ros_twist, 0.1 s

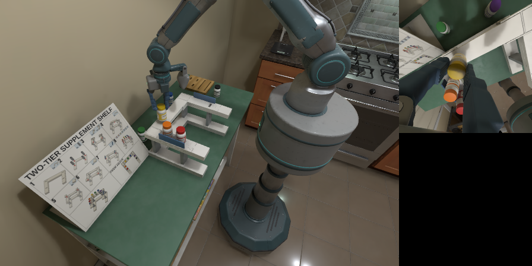R 568 225 252, 0 0 -100, -69 -73 0, 34. Base. Camera 124 814 844, 29 -63 -72, -89 -45 4

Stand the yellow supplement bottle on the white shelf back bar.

twist: {linear: {x: 0.003, y: 0.005, z: -0.012}, angular: {x: 0.00, y: 0.00, z: 0.00}}
gripper: {position: 0.024}
cmd_vel: {linear: {x: 0.000, y: 0.000}, angular: {z: 0.00}}
